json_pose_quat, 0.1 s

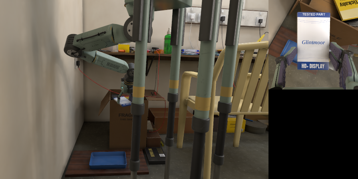R 529 -268 438, 39 -23 -89, -35 -93 8, 83. Camera -340 730 764, 61 -77 -18, -78 -62 3
{"arm": {"position": [0.529, -0.268, 0.438], "rotation": [0.080, 0.958, -0.166, 0.220], "gripper": 0.083}}

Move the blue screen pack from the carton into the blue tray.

{"arm": {"position": [0.527, -0.241, 0.394], "rotation": [0.077, 0.952, -0.206, 0.212], "gripper": 0.075}}
